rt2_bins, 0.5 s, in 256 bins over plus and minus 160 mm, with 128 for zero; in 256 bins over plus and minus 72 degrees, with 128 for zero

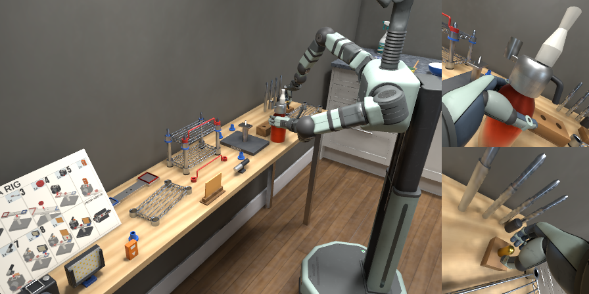R 414 -629 69, 1 0 -100, 43 -90 0, 31, tips 13 17 105, 17 61 105, 4 61 106, -10 62 102. L 450 -267 120, 13 -95 -27, -99 -14 -1, 69, tips 14 2 105, 18 -81 106, 4 -79 107, -10 -81 104. Base. Camera 428 1490 914, 16 -86 -49, -98 -18 1

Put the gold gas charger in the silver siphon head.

0 128 128 126 128 128 128 171 128 131 128 128 126 128 128 125 128 128 125 128 128 128 128 128 128 128 83 128 128 128 128 128 128 128 128 128 128 128 128 128 128 128
